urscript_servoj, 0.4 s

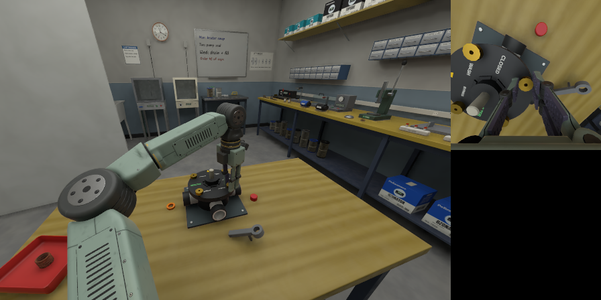R joints -16 109 72 91 70 106 -8, 643 -273 117, 0 0 -100, -96 -29 0, 24. Torso joints 566. Base. Camera 237 -43 469, 80 -42 -43, -46 -89 0
servoj([-0.2792, 1.8978, 1.2619, 1.5963, 1.2184, 1.8543, -0.1397])
rq_move(203)
set_torso([0.566])
set_base([0.000, 0.000, 0.0000])

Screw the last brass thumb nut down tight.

servoj([-0.2763, 1.8964, 1.2594, 1.5944, 1.2220, 1.8598, 0.7870])
rq_move(215)
set_base([0.000, 0.000, 0.0002])
